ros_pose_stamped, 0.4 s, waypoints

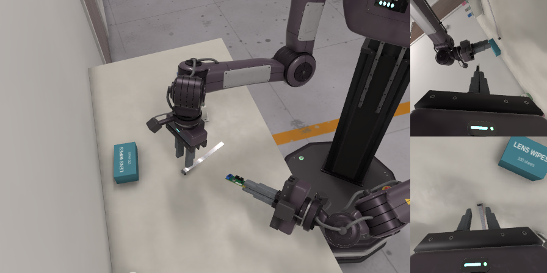R 500 -372 66, 21 -5 -98, -40 -92 -3, 32. L 539 -170 131, -3 -100 -1, 58 -1 -82, 0. Camera 945 2 850, -52 -36 -77, -49 87 -7
right_pose: {position: {x: 0.5003, y: -0.3717, z: 0.0663}, orientation: {x: 0.973, y: -0.203, z: 0.107, w: 0.005}}
right_gripper: {position: 0.0318}
left_pose: {position: {x: 0.5392, y: -0.1696, z: 0.1306}, orientation: {x: 0.226, y: 0.673, z: -0.674, w: 0.203}}
left_gripper: {position: 0.0004}

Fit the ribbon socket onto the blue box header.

right_pose: {position: {x: 0.4989, y: -0.3737, z: 0.0615}, orientation: {x: 0.985, y: -0.152, z: 0.085, w: 0.010}}
left_pose: {position: {x: 0.5389, y: -0.1702, z: 0.1308}, orientation: {x: 0.227, y: 0.670, z: -0.678, w: 0.200}}
left_gripper: {position: 0.0002}
